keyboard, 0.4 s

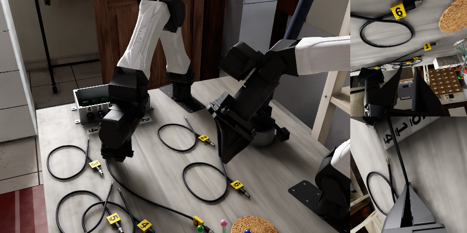R -183 585 743, -45 88 16, 89 41 21, 3. L 116 492 587, -60 75 -28, 13 -26 -96, 26. Camera 603, 1 55 83, 100 -1 0

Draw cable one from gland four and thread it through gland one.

R> d1 f3 w5 q1 x3
